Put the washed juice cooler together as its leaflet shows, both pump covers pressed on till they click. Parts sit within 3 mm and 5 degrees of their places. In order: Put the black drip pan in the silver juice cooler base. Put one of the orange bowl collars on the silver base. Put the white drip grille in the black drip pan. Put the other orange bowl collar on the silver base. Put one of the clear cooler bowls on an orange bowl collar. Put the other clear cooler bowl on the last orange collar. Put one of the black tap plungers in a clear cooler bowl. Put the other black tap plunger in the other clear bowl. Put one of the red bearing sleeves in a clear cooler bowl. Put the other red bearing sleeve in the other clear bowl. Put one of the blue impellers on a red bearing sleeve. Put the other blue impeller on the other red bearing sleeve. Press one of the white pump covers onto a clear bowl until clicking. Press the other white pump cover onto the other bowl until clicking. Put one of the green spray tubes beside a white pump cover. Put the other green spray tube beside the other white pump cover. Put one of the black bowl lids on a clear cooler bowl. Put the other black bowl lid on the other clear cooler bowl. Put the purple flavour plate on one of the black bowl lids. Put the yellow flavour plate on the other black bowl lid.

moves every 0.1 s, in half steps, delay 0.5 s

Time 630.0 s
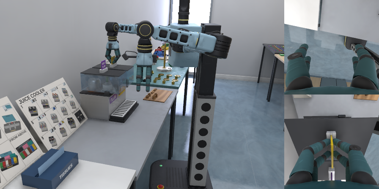C519 R455585666501600500596499472004t519490630i519510631m481510631r481490630e506538723 L504574498500600500509500600112t519566631i519434631m481434631r481566631e579535504

hold
Rt500499500
Rr500499500
R503498503
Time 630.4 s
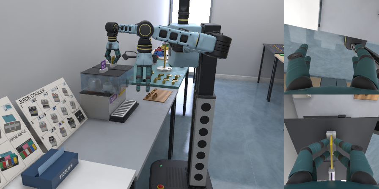C519 R455586666501600500596499472011t519487630i519513631m481513631r481487630e506538723 L504574498500600500509500600112t519566631i519434631m481434631r481566631e579535504

R503488503
R504470502
R505442504
R510410511
R529408538
R559438578
R585474612t500487500i500513500m500513500r500487500
